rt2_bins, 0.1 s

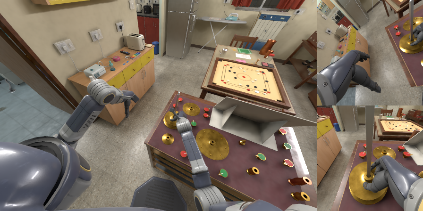R 565 -3 879, 29 48 -83, 86 -52 0, 28, tips 15 17 124, 15 77 126, 6 44 74, -10 41 66, -21 39 59. L 442 243 1080, 0 0 -100, -100 0 0, 96, tips 15 12 123, 21 -106 124, 4 -106 125, -13 -107 122, -28 -104 102. Base. Head 12 49. Camera 109 18 1529, 64 14 -76, 21 -98 0

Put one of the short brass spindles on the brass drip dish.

0 124 121 135 128 128 128 182 128 128 128 128 128 128 128 128 128 128 128 128 128 128 128 128 128 128 128 128 128 0 128 128 128 128 128 128 128 128 128 128 128 128 128 128 128 128 128 128 128 128
